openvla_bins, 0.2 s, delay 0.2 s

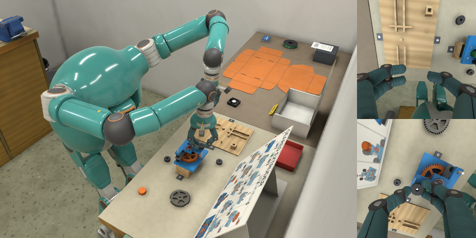R 86 92 1161, 0 77 64, -100 -6 7, 18, tips 0 -18 146, 12 17 147, -12 16 147. L 125 -42 1304, 0 77 63, -51 54 -66, 36, tips 0 27 129, 12 -25 131, -12 -26 130. Base. Camera 1783, 1 -77 -64

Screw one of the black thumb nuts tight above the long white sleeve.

128 128 128 128 189 179 2 128 130 128 128 126 128 128 126 128 128 128 128 128 128 128 73 128 128 128 128 128 128 128 128 128 128 128 128
